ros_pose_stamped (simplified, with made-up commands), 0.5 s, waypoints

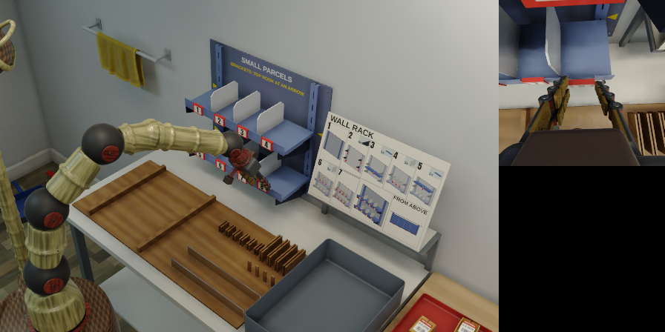R 772 156 174, 48 22 -85, 41 -91 0, 49. Camera 93 -1260 1425, 33 73 -60, 91 -41 1
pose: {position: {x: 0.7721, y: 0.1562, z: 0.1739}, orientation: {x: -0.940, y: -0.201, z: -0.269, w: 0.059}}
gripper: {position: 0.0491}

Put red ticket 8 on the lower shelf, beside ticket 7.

pose: {position: {x: 0.7795, y: 0.1599, z: 0.1731}, orientation: {x: -0.939, y: -0.201, z: -0.272, w: 0.059}}
gripper: {position: 0.0383}
